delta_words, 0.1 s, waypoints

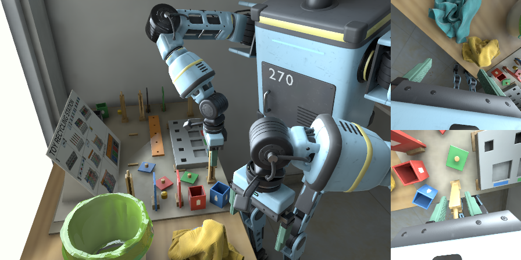R 63 655 846, 1 100 0, -17 0 99, 42. L 129 503 424, 0 100 0, -65 0 76, 110. Base. Camera 771, 0 54 84, 100 -1 0

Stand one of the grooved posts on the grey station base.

R right 1 up 1 away 1 ccw 1 close 42 L right 0 B501500500
